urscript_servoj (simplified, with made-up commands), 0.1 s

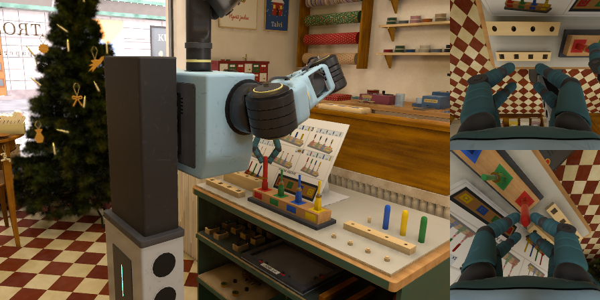R joints 106 -11 -107 73 -69 76 123, 411 131 156, 0 0 -100, -71 70 0, 14, tips 19 -14 131, 19 16 131, -19 15 131, -19 -15 131. L joints 117 77 -111 129 -82 90 -39, 371 282 194, 0 -1 -100, 0 -100 1, 30, tips 18 23 131, 19 -23 131, -19 -23 131, -19 23 131. Torso joints 690. Base. Camera -482 -801 481, 59 77 -23, 79 -61 1
right: servoj([1.8430, -0.1919, -1.8727, 1.2724, -1.1994, 1.3266, 2.1514])
right: rq_move(224)
right: set_thumb([0.019, -0.014, 0.131])
right: set_index([0.019, 0.016, 0.131])
right: set_middle([-0.019, 0.015, 0.131])
right: set_ring([-0.019, -0.015, 0.131])
left: servoj([2.0449, 1.3455, -1.9401, 2.2431, -1.4304, 1.5750, -0.6887])
left: rq_move(186)
left: set_thumb([0.018, 0.023, 0.131])
left: set_index([0.019, -0.023, 0.131])
left: set_middle([-0.019, -0.023, 0.131])
left: set_ring([-0.019, 0.023, 0.131])
set_torso([0.690])
set_base([0.000, 0.000, 0.0000])

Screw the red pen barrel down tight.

right: servoj([1.8532, -0.1808, -1.8805, 1.2897, -1.1928, 1.3110, 2.2571])
right: rq_move(255)
right: set_thumb([0.019, -0.001, 0.125])
right: set_index([0.019, -0.005, 0.121])
right: set_middle([-0.019, -0.004, 0.122])
right: set_ring([-0.019, 0.004, 0.122])
left: set_thumb([0.018, 0.024, 0.131])
left: set_middle([-0.019, -0.022, 0.131])
